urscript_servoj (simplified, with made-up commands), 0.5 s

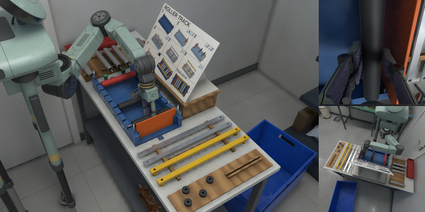R joints -38 107 81 130 72 74 87, 537 -230 76, 0 -21 -98, 0 -98 21, 31. Torso joints 619. Base. Camera 37 -1104 1076, 38 62 -68, 86 -52 1
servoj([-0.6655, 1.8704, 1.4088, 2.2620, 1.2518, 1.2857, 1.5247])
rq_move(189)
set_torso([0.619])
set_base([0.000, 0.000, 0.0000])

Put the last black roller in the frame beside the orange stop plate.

servoj([-0.6606, 1.8581, 1.4413, 2.2715, 1.2846, 1.2671, 1.5172])
rq_move(212)
set_base([0.000, 0.000, -0.0001])
